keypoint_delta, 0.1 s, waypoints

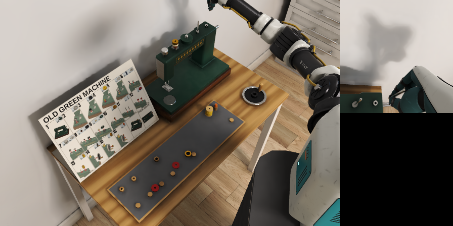R 168 862 1207, -2 100 6, -27 -7 96, 0, tips 15 39 124, 16 55 126, 7 45 65, -10 42 57, -22 41 52. Base. Camera 1222, 0 80 61, 100 0 0

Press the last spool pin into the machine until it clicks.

R501502503500500499500500499t501507498i501493497m500500500r500499500l500500500 B500499500
